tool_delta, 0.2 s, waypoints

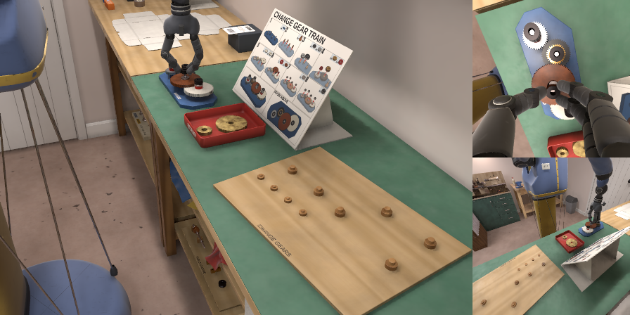R -168 617 1505, -1 100 1, 100 1 8, 16, tips 0 -19 176, 15 20 178, -15 20 178. Base. Camera 1571, 0 54 84, 100 -1 0

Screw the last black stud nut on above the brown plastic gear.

R503500501500500500485t500511496i500491497m500492497 B500500500
